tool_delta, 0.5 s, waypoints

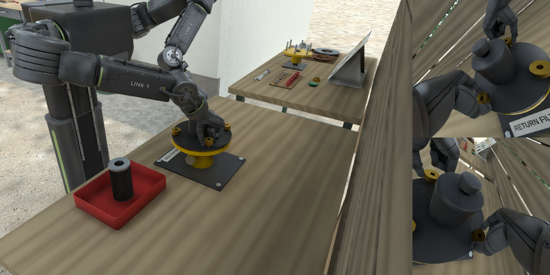R 25 436 713, -1 100 -2, 88 2 48, 11, tips 12 23 104, 13 56 105, 6 36 59, -8 33 53, -17 33 48. L -17 436 871, 0 100 1, -95 0 32, 11, tips 14 -23 104, 13 -57 105, 5 -36 59, -8 -34 53, -17 -33 47. Base. Camera 572, 2 51 86, 100 -4 0

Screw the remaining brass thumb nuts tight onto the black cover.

R502501498499502620489t502516495i502484495m500500496r500500496l500500497 L499501500500500621489t500486495i502516495m500500496r500500497l500499497 B500500500
